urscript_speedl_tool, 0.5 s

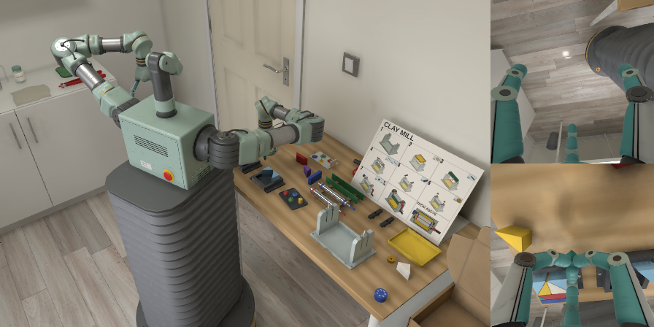R 45 1142 1572, 0 100 0, -6 0 -100, 5, tips 0 -11 132, 9 5 132, -10 5 132. L -436 883 1655, 0 100 0, 82 0 -57, 142, tips 0 82 147, 71 -41 147, -71 -41 147. Base. Camera 1187, -2 60 80, 100 4 0

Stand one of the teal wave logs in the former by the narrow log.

speedl(in_tool([-0.007, 0.034, -0.052, 0.00, 0.00, -0.73]), a=5) # right
rq_move(255) # right
set_thumb([0.000, 0.000, 0.000]) # right
set_index([0.000, 0.000, 0.000]) # right
set_middle([0.000, 0.000, 0.000]) # right
speedl(in_tool([0.000, 0.000, 0.000, 0.00, 0.00, 0.00]), a=5) # left
rq_move(0) # left
set_thumb([0.000, 0.000, 0.000]) # left
set_index([0.000, 0.000, 0.000]) # left
set_middle([0.000, 0.000, 0.000]) # left
set_base([0.000, 0.000, 0.000])
